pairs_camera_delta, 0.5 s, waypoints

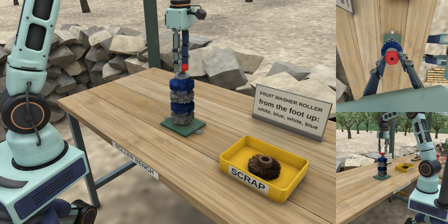R 48 -171 867, 4 87 48, -48 44 -76, 45. Base. Camera 523, -5 -88 -48

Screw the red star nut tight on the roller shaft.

position x=+0 y=+1 z=+0 rotation rx=+2.6 ry=+54.6 rz=+30.0 grip=-11
